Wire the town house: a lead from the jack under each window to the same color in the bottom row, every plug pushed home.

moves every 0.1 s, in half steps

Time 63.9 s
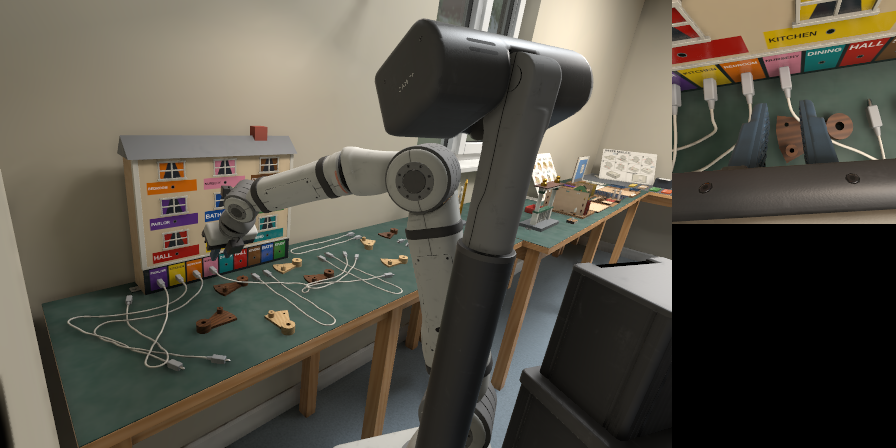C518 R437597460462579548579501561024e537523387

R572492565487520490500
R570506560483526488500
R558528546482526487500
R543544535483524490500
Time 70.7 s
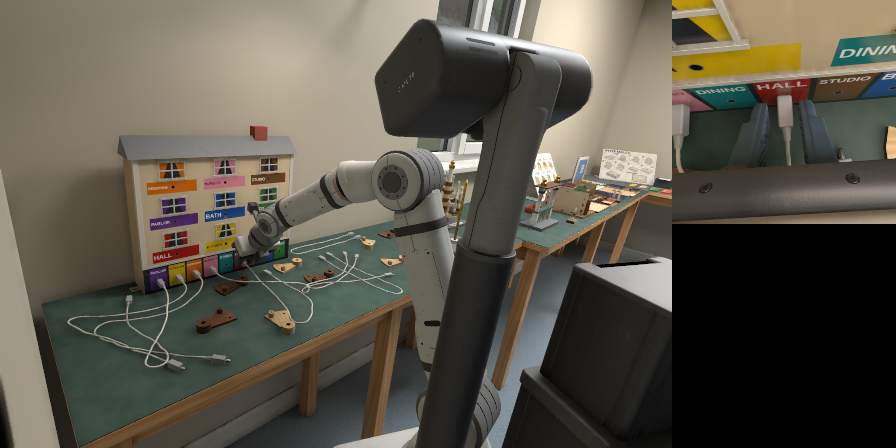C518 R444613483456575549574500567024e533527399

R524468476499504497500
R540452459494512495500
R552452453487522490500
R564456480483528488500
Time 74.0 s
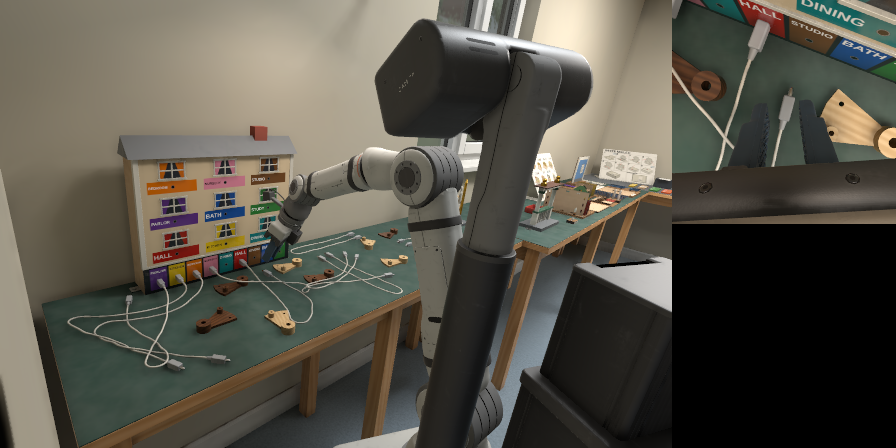C518 R462607481459590516537500593024e541525401

R498506499502500505500
R498514499504500511500
R497522501507500519500
R496528500509500524500
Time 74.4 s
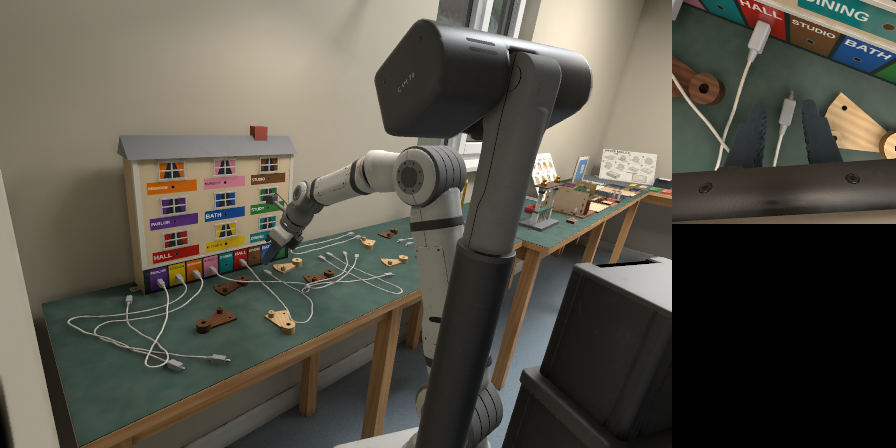C518 R462610481452586519537500593028e542524401

R497530503508500521500
R498526504508500517500
R499522502506500511500
R500520500503502508500
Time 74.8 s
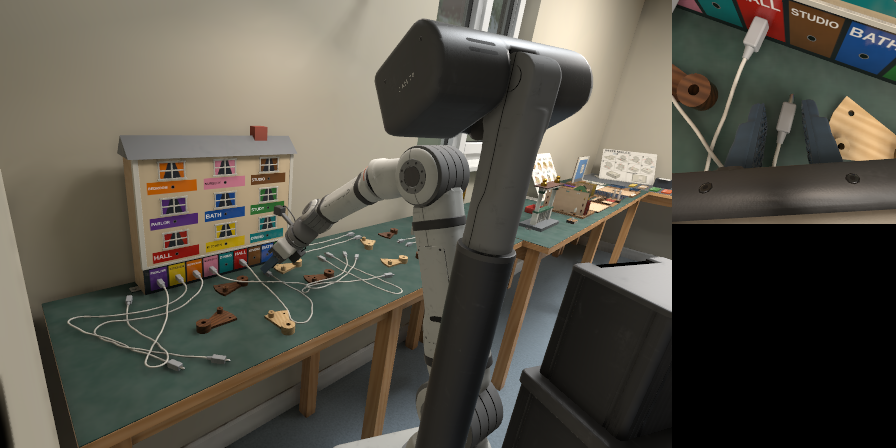C518 R461615481442578524537500593028e543524401

R500520500
R500518500
hold
R498502499
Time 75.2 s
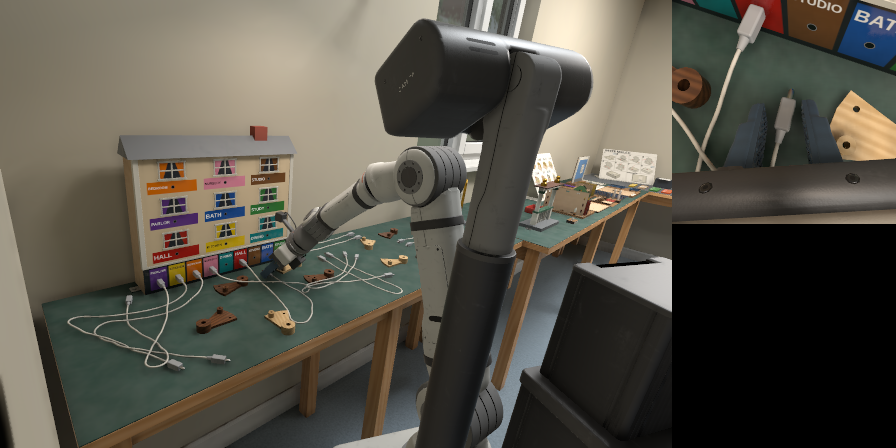C518 R461619481440577524538500592028e542525402

R500500500500500500472
hold
hold
R500500500
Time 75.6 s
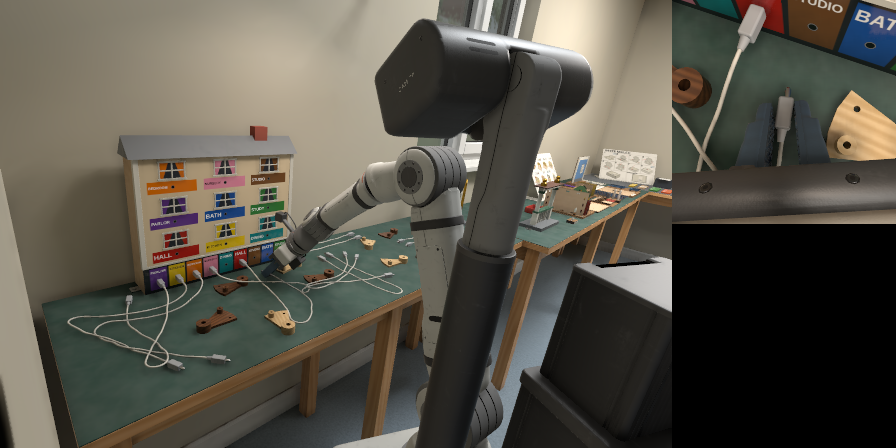C518 R461619481440577524538500593012e542525402

hold
hold
hold
hold
R505482498
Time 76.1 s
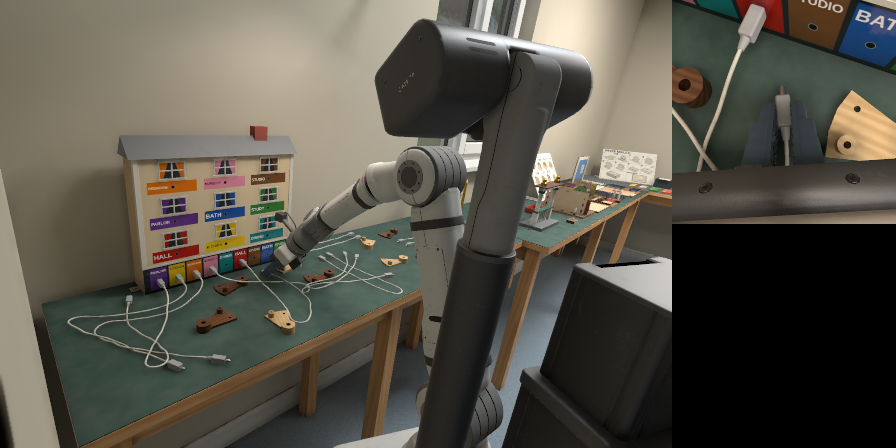C518 R461619481441577524538500593011e542525402

R513460495499500497500
R518440495497500492500
R521430496495502487500
R520418494491506481500
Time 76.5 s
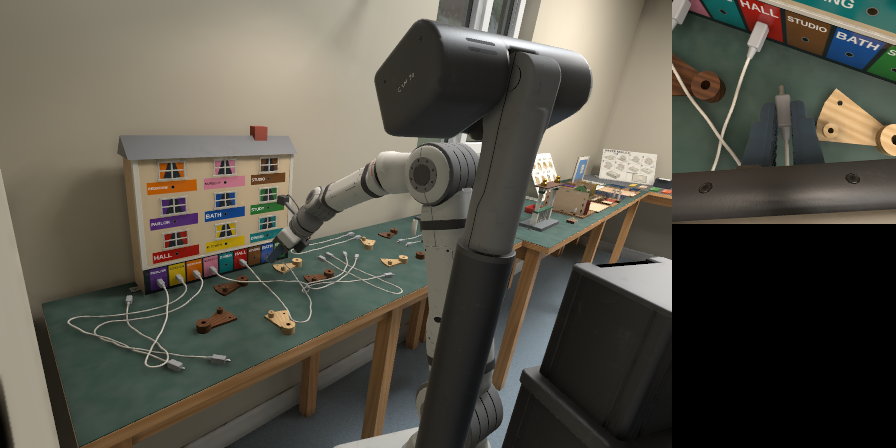C518 R465605480446581522539500592011e546523397

R515410487490510478500
R498420466491516481500
R481434441494520489500
R464452424497524497500
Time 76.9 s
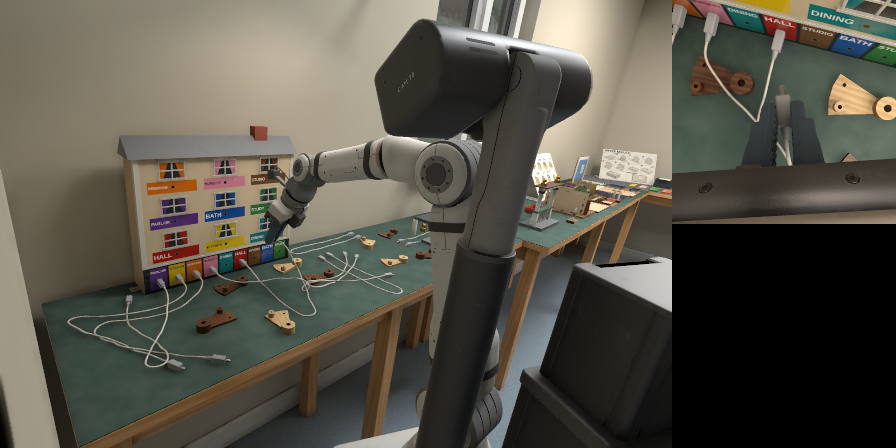C518 R463589471459588524550500587011e548521390

R455466420499526502500
R446480421502524505500
R438492424504522506500
R427506432505518509500
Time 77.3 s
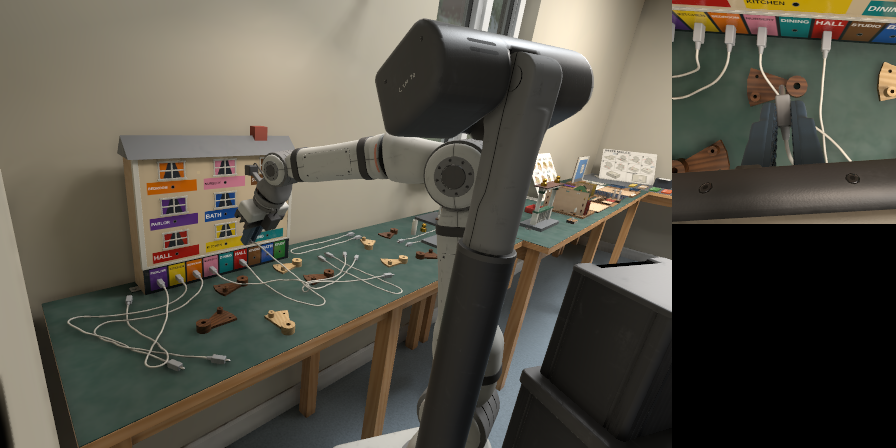C518 R451586454461586533564499577011e550519383

R421518441508516512500
R419526446509514513500
R418530452511512514500
R419534466509510513500
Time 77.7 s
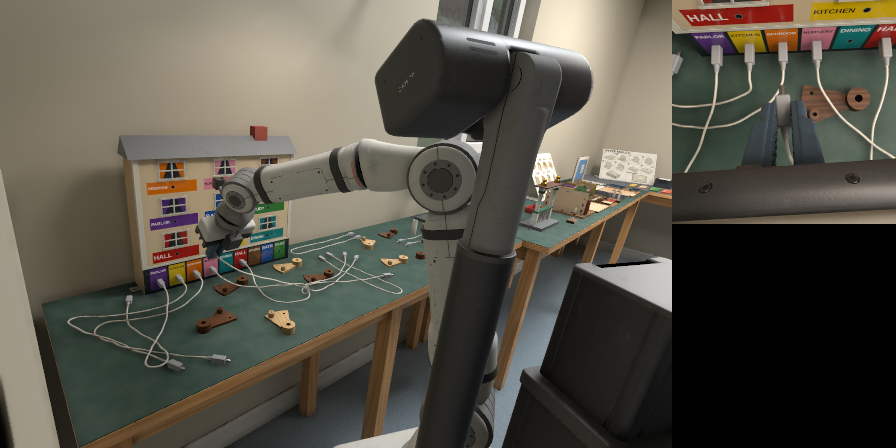C518 R434592444458579544572499570011e543521382

R422532483508508510500
R435524504506506507500
R447518520505504504500
R459512528
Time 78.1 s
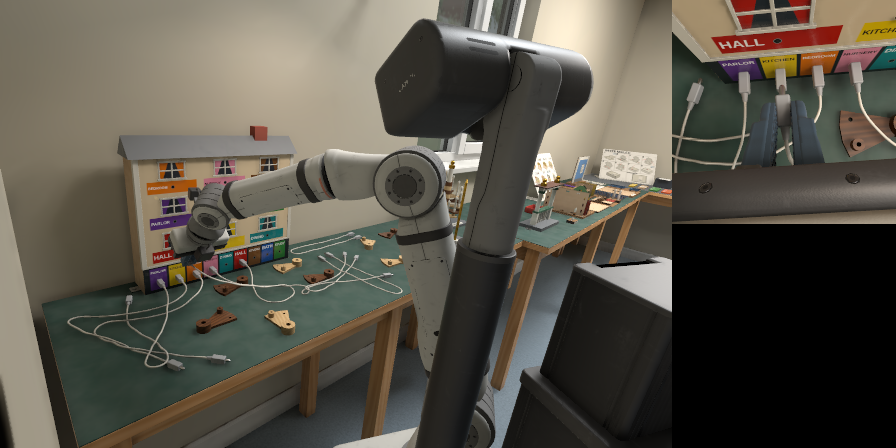C518 R420597445457576549574500567011e531524385

R471510526
R486504516
hold
R500498500
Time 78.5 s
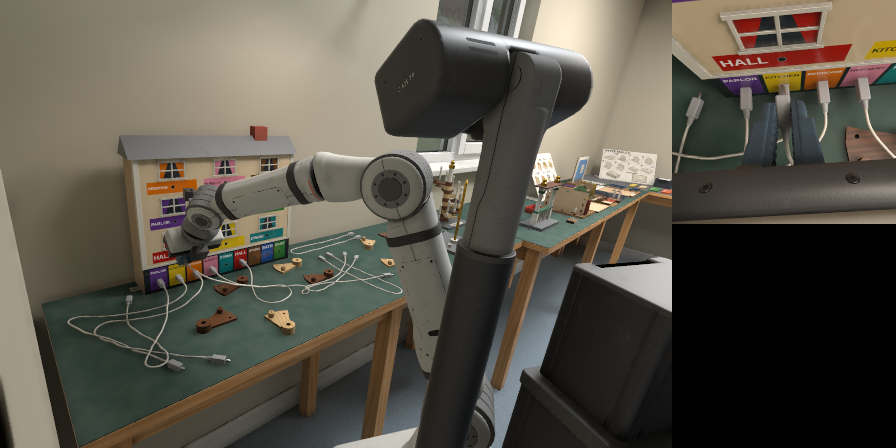C518 R417598448456576549574500567011e526526387

hold
R499500502
R493500510
R485500518
R483500519
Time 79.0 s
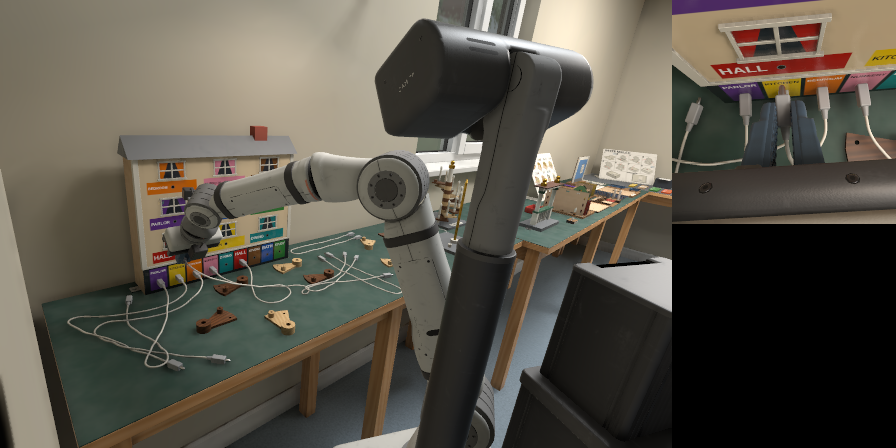C518 R416598450456576549574500567011e525527388

R487500514
R488498512
R488498512
R490500513
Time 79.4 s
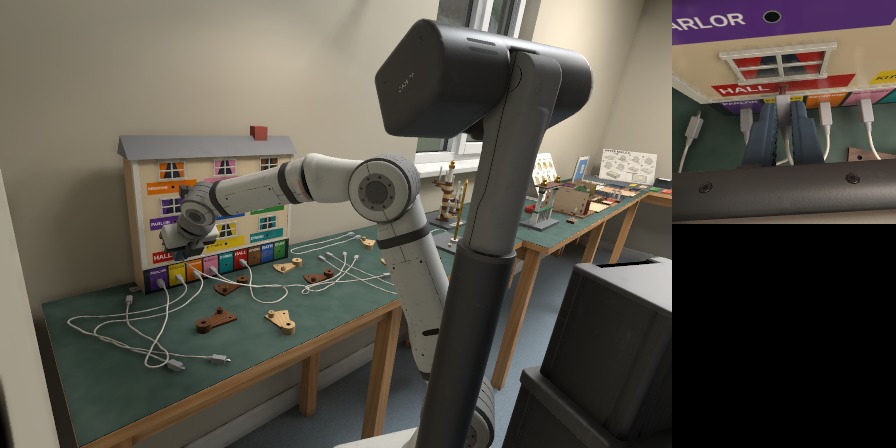C518 R413598452457576549574500567011e522529390

R487500514
R484500517501498503500
R481500518
hold
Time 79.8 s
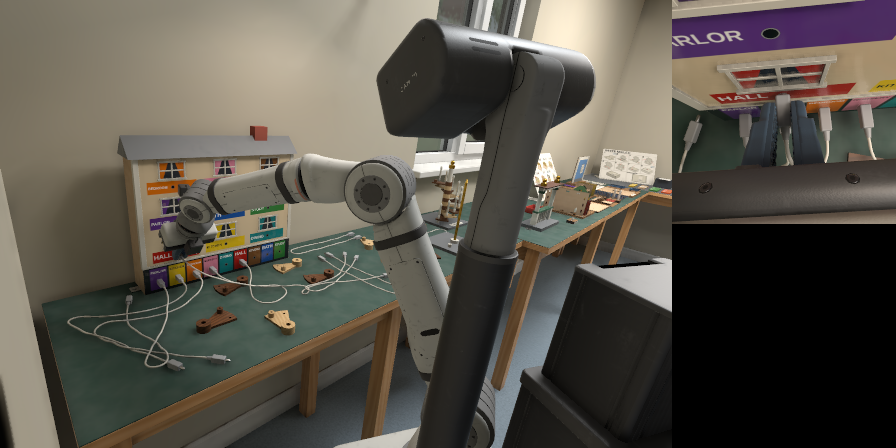C518 R412598454457577548574500567011e520530391

hold
R488500512
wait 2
R493500506
R497498501
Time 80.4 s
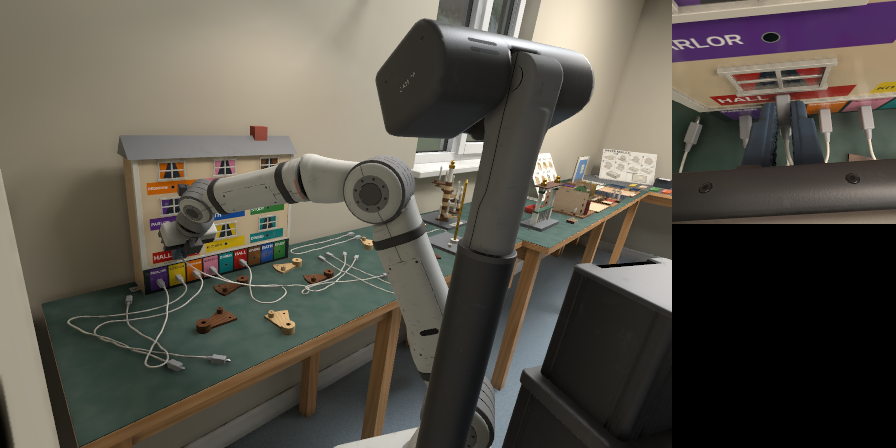C518 R412598454457577548574500567011e520530391

R498498499
R498498499501500503513
hold
hold
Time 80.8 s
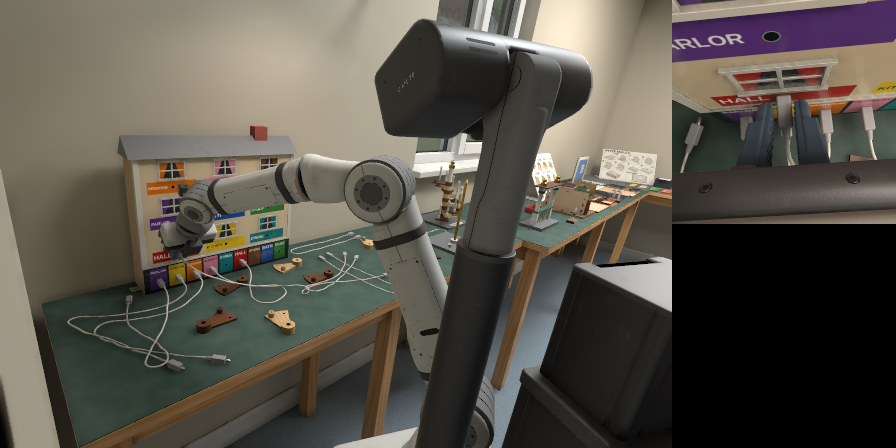C518 R412598454456576548574500567020e521529390

hold
R503496499
R511486490
R521472477
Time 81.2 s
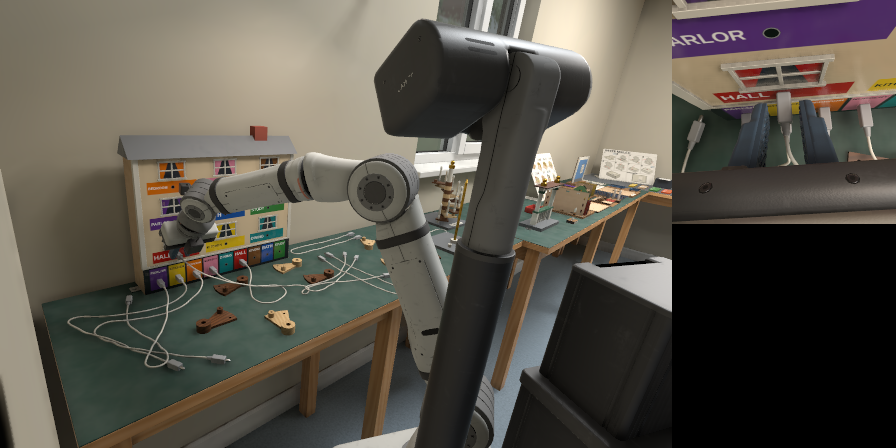C518 R413596452456576548574500567024e522529390

R533458460497504497500
R534458449493508492500
R498480442489510491500
R453508444487512490500
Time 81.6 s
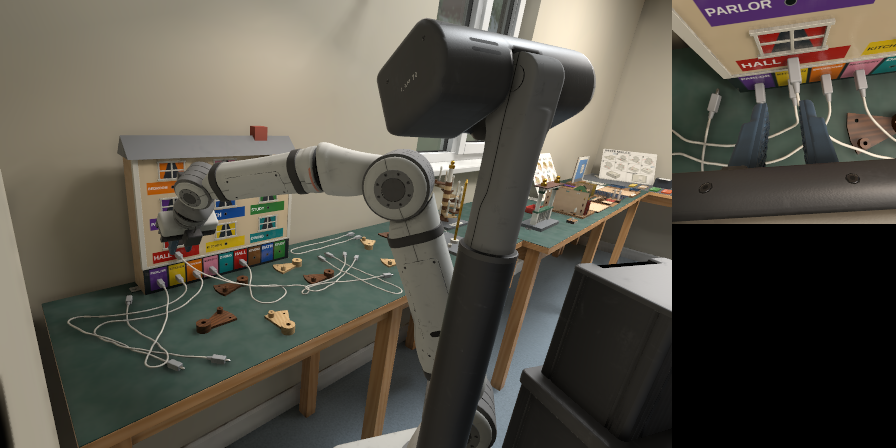C518 R416589441463580546578500563024e526526385

R423530448487514490500
R417532456488514492500
R414530468488510492500
R415528484490508493500
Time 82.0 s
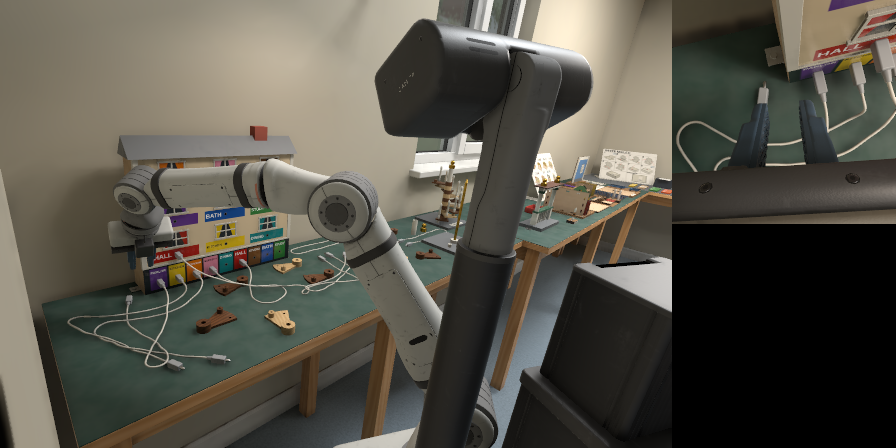C518 R397596433473587542583500555024e507537386

R436538500492508494500
R464550508491508496500
R485544509493504497500
R497534503496502498500
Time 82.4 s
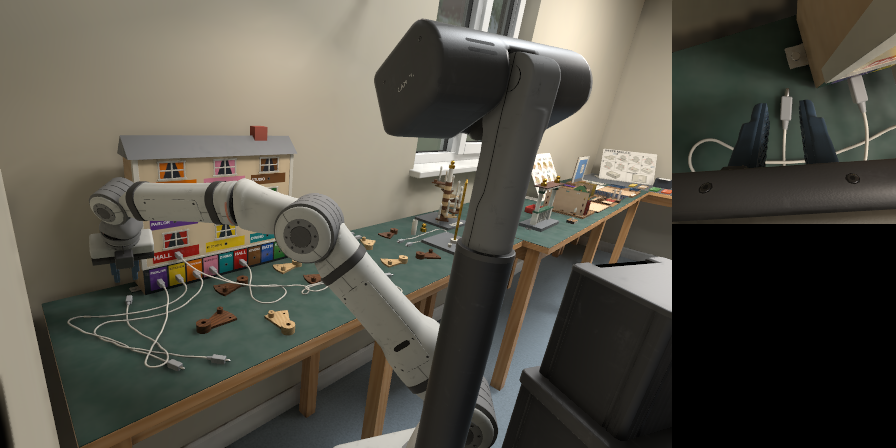C518 R390605434478590538586500551024e494548389

R502518501
hold
R500498500
hold
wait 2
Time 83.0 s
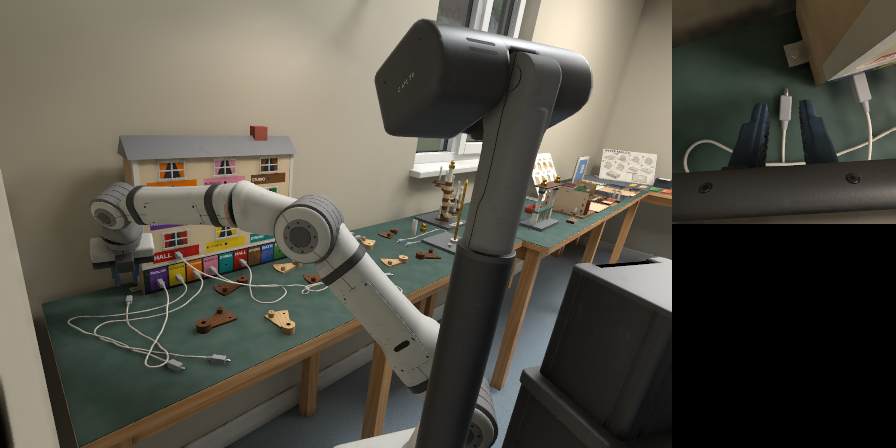C518 R390607434478590538586500551024e494548389

R499506502504504502500
R499514502508508506500
R497522501516510509500
R497526501521512512500
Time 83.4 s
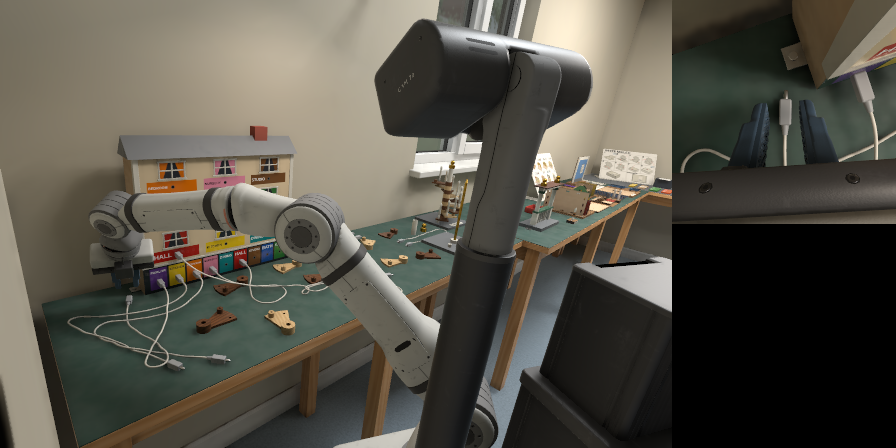C518 R390610434476586545589500547024e494547388

R496528500521512512500
R497526501518512508500
R500522500513508506500
R500522500507504503500
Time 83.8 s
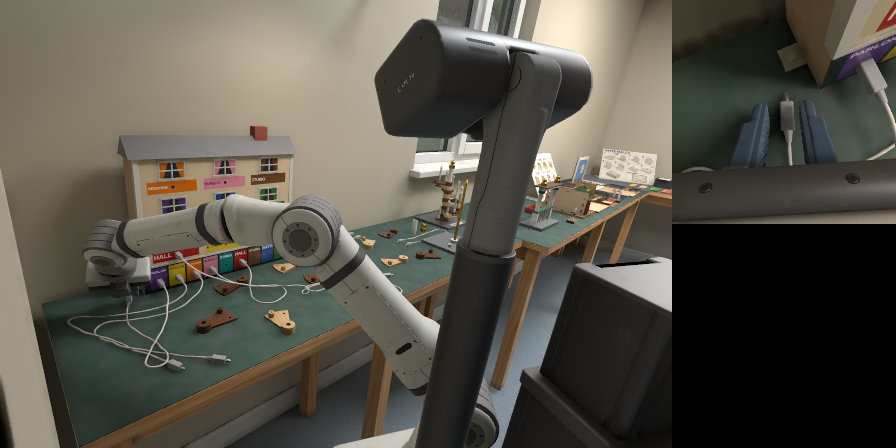C518 R390615434475578558592500539024e494547385

R502518501504502502500
R500518500
R500512500
hold
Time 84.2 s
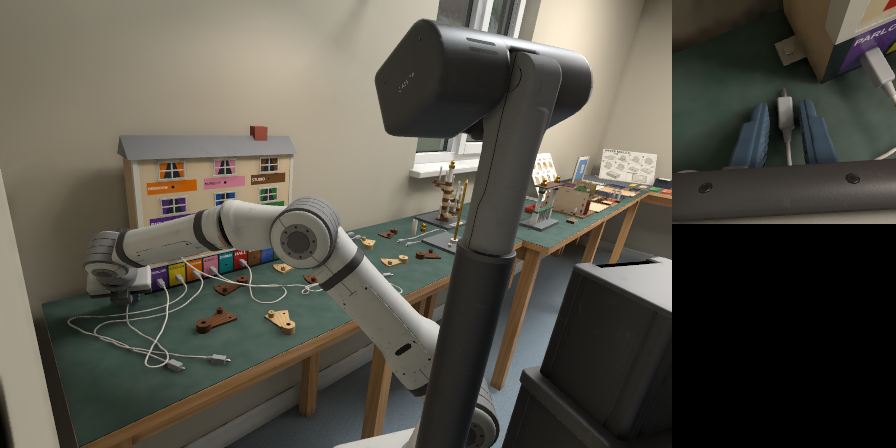C518 R390619435475577559592500538024e493548385

hold
R500498500500500500476
hold
hold
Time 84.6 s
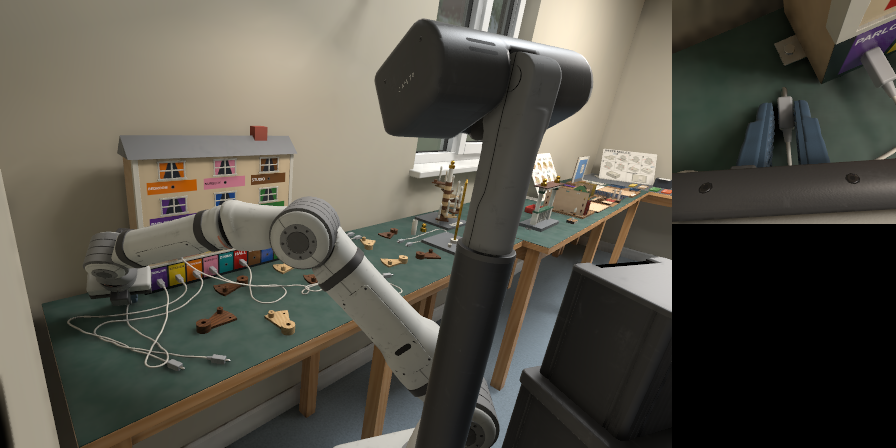C518 R390619435475577559592500538012e493548385

hold
hold
hold
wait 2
R503480493
